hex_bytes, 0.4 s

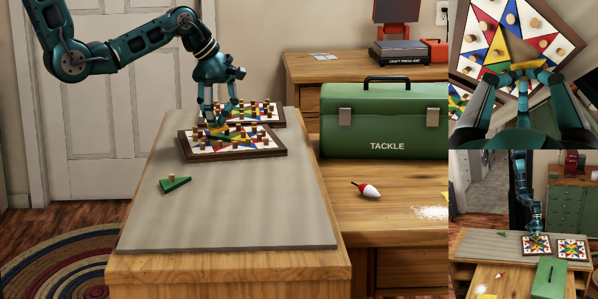R -34 432 1682, 0 100 -1, -98 0 -21, 8, tips 0 -10 152, 12 7 152, -11 6 152. Base. Camera 1407, -1 29 96, 100 3 0

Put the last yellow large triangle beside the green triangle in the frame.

7E87FD8047FF7FA7F3FFF800800800800800800800800800800800800
